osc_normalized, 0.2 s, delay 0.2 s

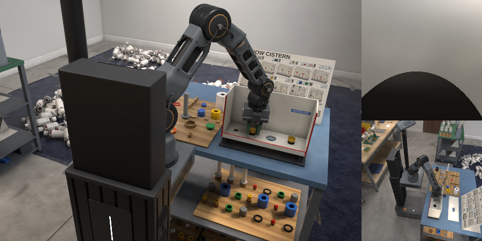R 375 -277 81, 0 0 -100, 20 -98 0, 27. Base. Camera -730 -365 701, 83 29 -48, 35 -94 3

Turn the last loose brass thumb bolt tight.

[0.001, 0.011, 0.000, 0.001, 0.001, -0.293, 1.00, 0.000, 0.000, 0.001]
